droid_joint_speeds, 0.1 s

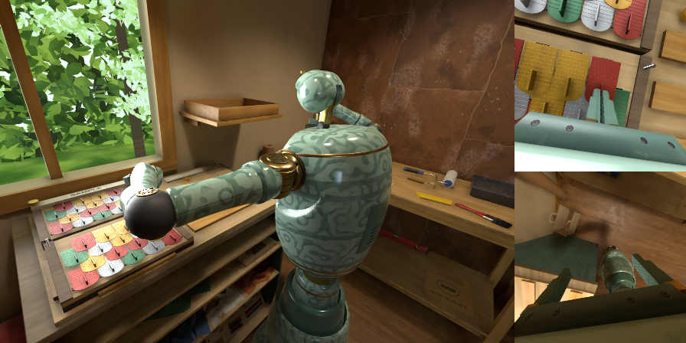R joints 153 91 -116 121 -136 149 -147, 337 -431 240, 0 1 -100, -86 -50 -1, 110. L joints 106 88 -107 113 -124 70 10, 469 459 70, 40 0 -92, 0 -100 0, 3. Torso joints 287. Base. Camera -266 687 567, 62 -68 -40, -72 -69 6

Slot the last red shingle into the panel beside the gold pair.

[0.00, 0.00, 0.00, 0.00, -0.01, 0.01, -0.01, 0.00, 0.01, 0.01, 0.02, 0.01, 0.00, 0.04, -0.02, 1.00, 0.000, 0.000, 0.000, 0.00]
